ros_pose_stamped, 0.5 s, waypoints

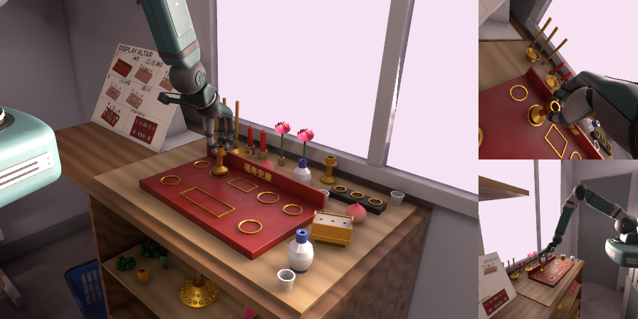R 614 -58 108, 4 -4 -100, 100 -8 4, 17, tips 15 26 124, 24 58 126, 6 59 125. Base. Camera -196 -553 509, 80 43 -42, 48 -88 1
pose: {position: {x: 0.6143, y: -0.0575, z: 0.1078}, orientation: {x: 0.734, y: 0.678, z: -0.001, w: 0.028}}
gripper: {position: 0.0173}
thumb: {thumb_x: 0.0149, thumb_y: 0.0262, thumb_z: 0.1244}
index: {index_x: 0.0241, index_y: 0.0584, index_z: 0.1256}
middle: {middle_x: 0.0057, middle_y: 0.0586, middle_z: 0.1253}
base: {forward: 0.0000, left: 0.0000, turn_left: 0.000}

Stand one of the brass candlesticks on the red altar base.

pose: {position: {x: 0.6153, y: -0.0568, z: 0.1001}, orientation: {x: 0.733, y: 0.680, z: 0.000, w: 0.027}}
gripper: {position: 0.0027}
thumb: {thumb_x: 0.0167, thumb_y: 0.0361, thumb_z: 0.1223}
index: {index_x: 0.0226, index_y: 0.0523, index_z: 0.1235}
middle: {middle_x: 0.0057, middle_y: 0.0565, middle_z: 0.1245}
base: {forward: -0.0001, left: 0.0000, turn_left: 0.000}
